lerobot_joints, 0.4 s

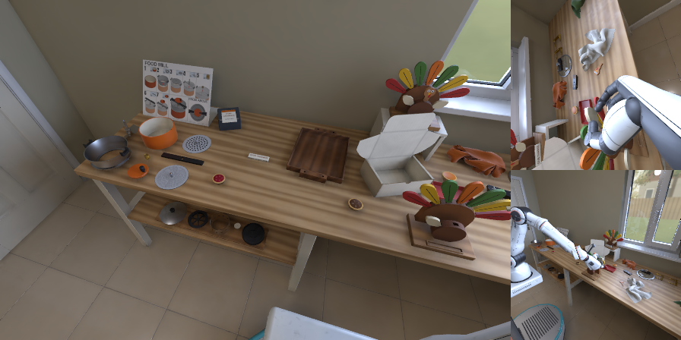R joints 56 22 108 65 39 10, 589 -446 1048, 92 31 -25, 3 -68 -74, 14, tips 25 41 155, 25 89 157, 9 64 89, -14 61 80, -31 59 73. Torso joints 532. Base. Camera 18 177 1600, 66 19 -72, 28 -96 0
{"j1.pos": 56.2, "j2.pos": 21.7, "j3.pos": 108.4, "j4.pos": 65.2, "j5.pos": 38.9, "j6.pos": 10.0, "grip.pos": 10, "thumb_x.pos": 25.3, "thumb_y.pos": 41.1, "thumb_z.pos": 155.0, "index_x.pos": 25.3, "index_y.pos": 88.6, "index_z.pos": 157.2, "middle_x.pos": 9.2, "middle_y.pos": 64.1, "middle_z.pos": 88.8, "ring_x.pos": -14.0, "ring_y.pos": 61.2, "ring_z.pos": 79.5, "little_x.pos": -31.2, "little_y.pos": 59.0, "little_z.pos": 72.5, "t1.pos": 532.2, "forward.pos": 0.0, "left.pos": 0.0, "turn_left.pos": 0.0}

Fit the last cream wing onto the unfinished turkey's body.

{"j1.pos": 56.0, "j2.pos": 29.2, "j3.pos": 110.0, "j4.pos": 69.7, "j5.pos": 36.5, "j6.pos": 10.0, "grip.pos": 0, "thumb_x.pos": 26.4, "thumb_y.pos": 55.2, "thumb_z.pos": 149.0, "index_x.pos": 26.8, "index_y.pos": 75.1, "index_z.pos": 150.7, "middle_x.pos": 9.3, "middle_y.pos": 64.2, "middle_z.pos": 88.7, "ring_x.pos": -14.1, "ring_y.pos": 61.6, "ring_z.pos": 79.2, "little_x.pos": -30.1, "little_y.pos": 59.0, "little_z.pos": 73.0, "t1.pos": 532.3, "forward.pos": -0.1, "left.pos": 0.0, "turn_left.pos": 0.0}
